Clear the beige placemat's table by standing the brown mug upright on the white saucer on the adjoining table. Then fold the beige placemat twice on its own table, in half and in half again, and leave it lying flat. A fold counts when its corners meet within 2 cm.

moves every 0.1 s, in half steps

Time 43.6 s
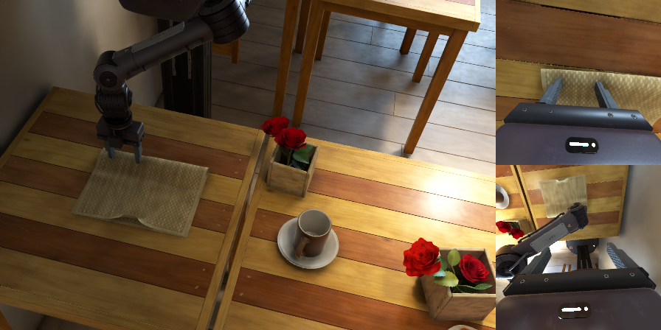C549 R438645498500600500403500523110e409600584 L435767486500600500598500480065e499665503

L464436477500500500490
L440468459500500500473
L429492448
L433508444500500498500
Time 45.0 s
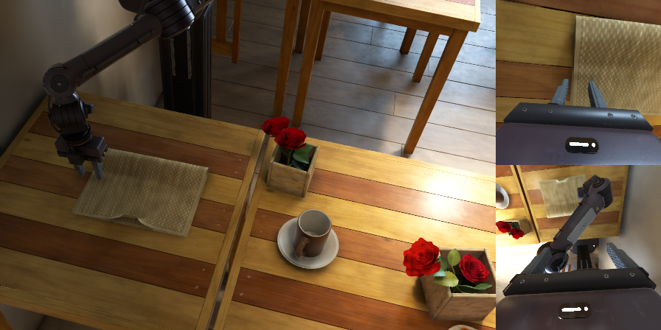C549 R438645499500600500403500523110e409600584 L417767469507600499598493480038e468672514

L504498504
L506498503
hold
hold
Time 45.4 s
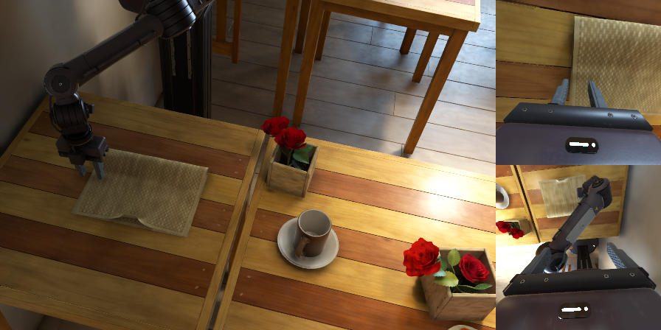C549 R438645499500600500403500523110e409600584 L417767469507600499598493480038e468672514

hold
L502500502
L502504502
L502508504
L504508504
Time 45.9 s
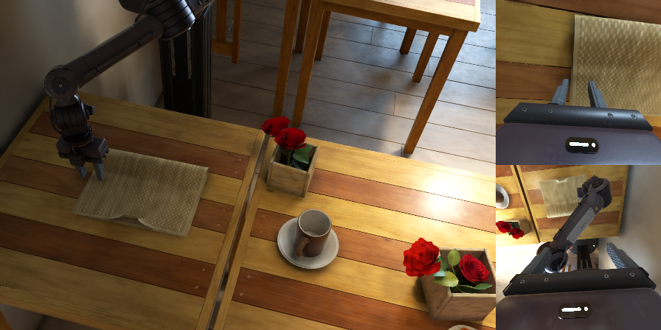C549 R438645499500600500403500523110e409600584 L417768469507600499598493480038e468672514

L504508504
L504508504
L502506504
L502506502
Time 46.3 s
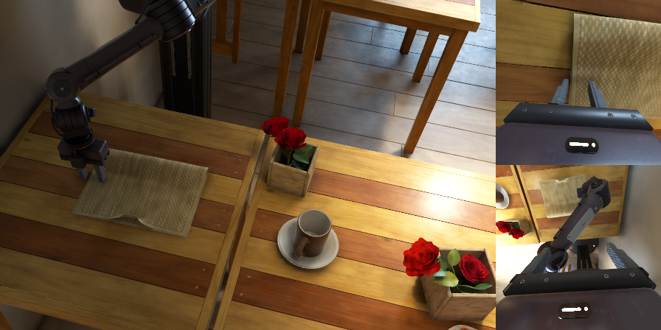C549 R438645499500600500403500523110e409600584 L417770469507600499598493480038e468674514

L502508502
L502508504
L502508504
L504510504
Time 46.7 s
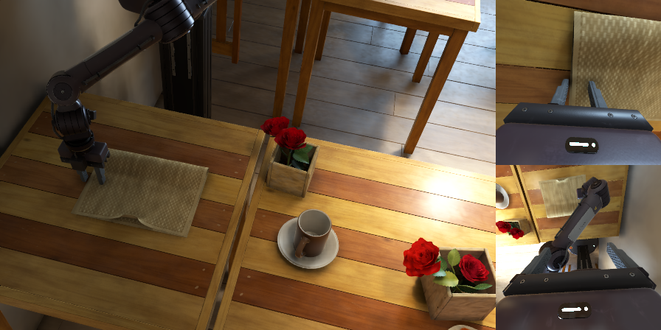C549 R438645499500600500403500523110e409600584 L417773469507600499598493480038e467675515

L504510504
L502510502
L502498504
hold
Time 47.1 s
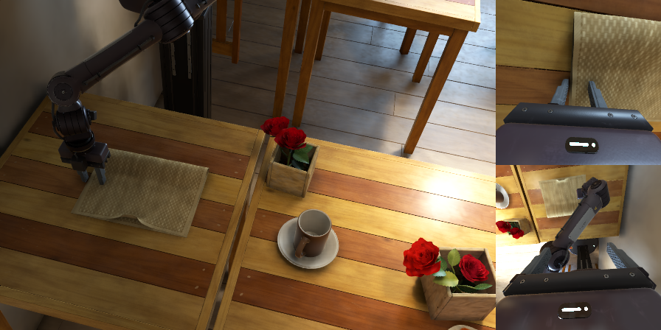C549 R438645499500600500403500523110e409600584 L418773469507600499598493480038e467676515

hold
hold
hold
hold
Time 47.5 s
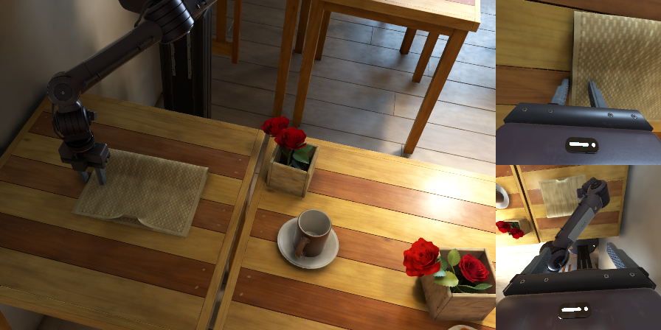C549 R438645499500600500403500523110e409600584 L418773469507600499598493480038e467676515

L502500502
L502502502
L504504500500500500492
L508504499
L510504499500500498485
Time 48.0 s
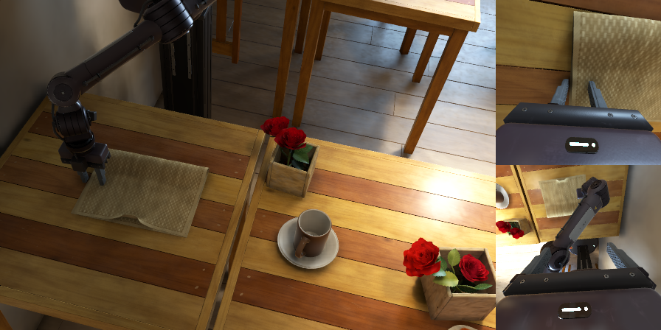C549 R438644499500600500403500523110e409600584 L418773469507600499598493481033e467676515

L510504501500500496500
L508506503500502496490
L512506501500502498490
L508506503500500500493
